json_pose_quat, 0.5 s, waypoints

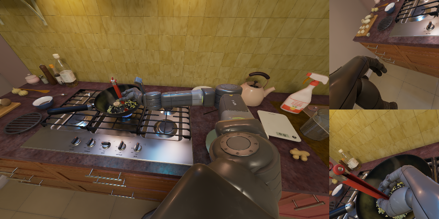R 571 -269 192, 68 64 -37, 67 -74 -5, 6, tips 13 35 124, 24 55 124, 6 58 124, -10 43 56, -22 42 51. L 383 293 224, 0 0 -100, -100 0 0, 68, tips 15 -5 125, 24 -88 125, 7 -89 126, -10 -41 66, -22 -39 59. Base. Head -46 42. Camera 49 -60 569, 52 -53 -67, -72 -70 0
{"right": {"position": [0.571, -0.269, 0.192], "rotation": [0.221, -0.777, -0.286, -0.516], "gripper": 0.006, "thumb": [0.013, 0.035, 0.124], "index": [0.024, 0.055, 0.124], "middle": [0.006, 0.058, 0.124], "ring": [-0.010, 0.043, 0.056], "little": [-0.022, 0.042, 0.051]}, "left": {"position": [0.383, 0.293, 0.224], "rotation": [0.001, -0.707, 0.707, -0.001], "gripper": 0.068, "thumb": [0.015, -0.005, 0.125], "index": [0.024, -0.088, 0.125], "middle": [0.007, -0.089, 0.126], "ring": [-0.010, -0.041, 0.066], "little": [-0.022, -0.039, 0.059]}, "base": [0.000, 0.000, 0.000], "head": [-0.801, 0.732]}

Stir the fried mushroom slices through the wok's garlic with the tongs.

{"right": {"position": [0.622, -0.264, 0.188], "rotation": [0.224, -0.778, -0.284, -0.514], "gripper": 0.000, "thumb": [0.018, 0.050, 0.119], "index": [0.022, 0.049, 0.122], "middle": [0.006, 0.050, 0.120], "little": [-0.021, 0.042, 0.051]}, "left": {"position": [0.384, 0.293, 0.224], "thumb": [0.015, -0.006, 0.125], "middle": [0.007, -0.090, 0.126]}}
